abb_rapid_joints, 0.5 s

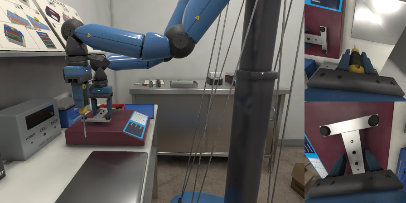R joints -12 21 67 0 -88 116, 551 -119 100, 0 0 -100, 97 -24 0, 58. L joints -13 29 74 0 -103 -1, 592 99 205, 0 0 -100, 24 97 0, 32. Torso joints 831. Base. Camera 463 740 363, -16 -96 -25, -99 17 -1
T_ROB_R: MoveAbsJ [-11.7,21.0,67.5,-0.1,-88.3,115.8], vmax, fine, tool0;
T_ROB_R: g_MoveTo 57.6;
T_ROB_L: MoveAbsJ [-12.9,28.8,73.9,0.0,-102.7,-0.8], vmax, fine, tool0;
T_ROB_L: g_MoveTo 32.4;
Set_torso [831.0];
Set_base [0.0,0.0,0.0];

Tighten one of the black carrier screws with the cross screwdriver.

T_ROB_R: MoveAbsJ [-10.1,19.0,76.4,2.2,-94.1,114.5], vmax, fine, tool0;
T_ROB_R: g_MoveTo 69.6;
T_ROB_L: MoveAbsJ [-12.9,28.8,74.1,0.0,-102.8,-0.8], vmax, fine, tool0;
T_ROB_L: g_MoveTo 0.0;
Set_base [0.1,0.0,0.0];
